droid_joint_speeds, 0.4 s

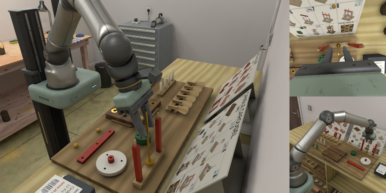R joints 16 41 -18 72 28 54 -41, 675 -268 1023, 34 3 -94, 0 -100 -3, 34. Torso joints 517. Base. Camera 903 -687 1381, -42 77 -48, 88 48 -1

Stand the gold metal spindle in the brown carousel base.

[0.00, 0.04, 0.00, -0.05, 0.00, 0.02, 0.02, 1.00, 0.000, 0.000, 0.000, 0.000]
